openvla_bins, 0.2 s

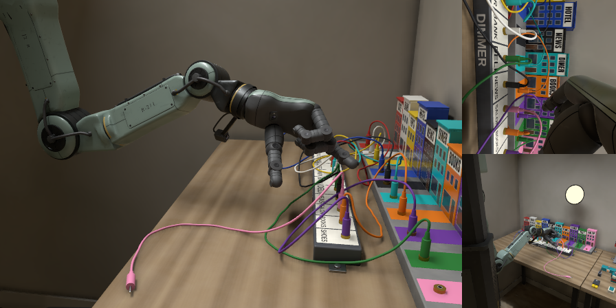R 138 25 715, 28 77 -58, 96 -21 18, 81, tips 20 -13 148, 19 123 149, 7 52 90, -14 49 80. Base. Camera 330, -1 -96 -28

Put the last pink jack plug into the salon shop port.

122 130 125 128 128 128 164 128 134 129 128 121 130 128 128 128 128 128 128 128 128 128
